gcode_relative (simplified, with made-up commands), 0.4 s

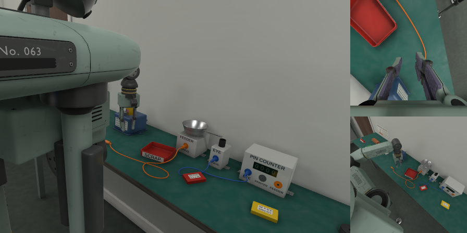R 626 118 115, 0 0 -100, -77 64 0, 33. Base. Camera -141 -387 472, 89 33 -31, 38 -92 11

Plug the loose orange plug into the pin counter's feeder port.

G91 G1 X-9.7 Y76.2 Z-10.1 A-0.2 B-0.4 C21.4 S33.5
